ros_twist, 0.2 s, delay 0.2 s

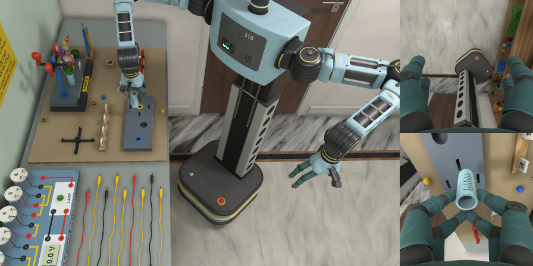R 379 -274 147, -17 -14 -98, 60 -80 1, 22, tips 19 -19 131, 19 20 131, -19 6 130, -19 -6 130. L 252 469 239, 0 0 -100, 76 -64 0, 112, tips 19 66 131, 19 -66 131, -19 -66 131, -19 66 131. Base. Camera 941 525 1139, -48 -38 -79, -70 71 8

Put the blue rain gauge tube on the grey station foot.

right_twist: {linear: {x: 0.025, y: 0.082, z: -0.059}, angular: {x: 0.00, y: 0.01, z: 0.26}}
right_gripper: {position: 0.008}
right_thumb: {thumb_x: 0.000, thumb_y: 0.000, thumb_z: 0.000}
right_index: {index_x: 0.000, index_y: 0.000, index_z: 0.000}
right_middle: {middle_x: 0.000, middle_y: 0.000, middle_z: 0.000}
right_ring: {ring_x: 0.000, ring_y: 0.000, ring_z: 0.000}
left_twist: {linear: {x: 0.000, y: 0.000, z: 0.000}, angular: {x: 0.00, y: 0.00, z: 0.00}}
left_gripper: {position: 0.112}
left_thumb: {thumb_x: 0.000, thumb_y: 0.000, thumb_z: 0.000}
left_index: {index_x: 0.000, index_y: 0.000, index_z: 0.000}
left_middle: {middle_x: 0.000, middle_y: 0.000, middle_z: 0.000}
left_ring: {ring_x: 0.000, ring_y: 0.000, ring_z: 0.000}
cmd_vel: {linear: {x: 0.000, y: 0.000}, angular: {z: 0.00}}
